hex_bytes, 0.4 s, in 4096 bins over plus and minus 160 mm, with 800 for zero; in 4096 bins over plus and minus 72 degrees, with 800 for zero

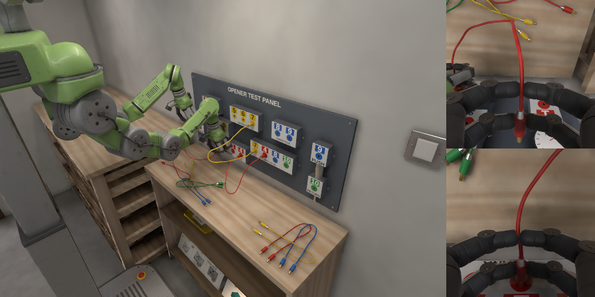R -55 693 1127, 13 99 11, -67 0 75, 0, tips 19 -8 130, 18 7 130, -18 12 130, -18 -11 129. L -195 552 1200, 17 97 15, -67 0 74, 0, tips 18 8 130, 18 -7 130, -18 -11 129, -18 12 129. Base. Camera 805, -3 51 86, 100 6 0

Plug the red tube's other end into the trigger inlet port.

80F7FA8377FA7BE7E7FFF8018A37548007296F780071C6FC8008E0703800800800800800800FFF800800800800800800800800800800800800800800800
